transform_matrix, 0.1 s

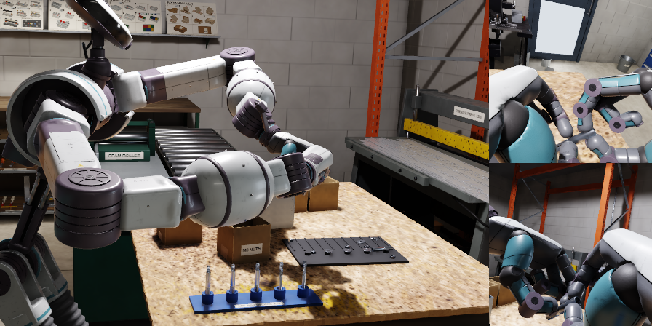R 666 -168 231, 9 73 -67, 61 49 62, 0, tips 24 45 132, 27 70 135, 9 55 80. L 660 -153 216, 12 -69 -71, -98 -19 2, 0, tips 24 -43 133, 28 -71 135, 9 -56 79. Base. Camera 481 -1726 615, 1 98 -21, 100 0 4
right matrix: -0.786 0.612 0.087 0.666 0.466 0.493 0.735 -0.168 0.407 0.618 -0.673 0.231; gripper: 0.000; thumb: 0.024 0.045 0.132; index: 0.027 0.070 0.135; middle: 0.009 0.055 0.080
left matrix: 0.148 -0.981 0.122 0.660 -0.695 -0.191 -0.694 -0.153 0.704 0.018 -0.710 0.216; gripper: 0.000; thumb: 0.024 -0.043 0.133; index: 0.028 -0.071 0.135; middle: 0.009 -0.056 0.079
base: 0.000 0.000 0.000

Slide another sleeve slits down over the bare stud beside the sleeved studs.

right thumb: 0.025 0.052 0.129; index: 0.029 0.063 0.132
left gripper: 0.007; thumb: 0.024 -0.038 0.133; index: 0.027 -0.077 0.135; middle: 0.009 -0.055 0.083
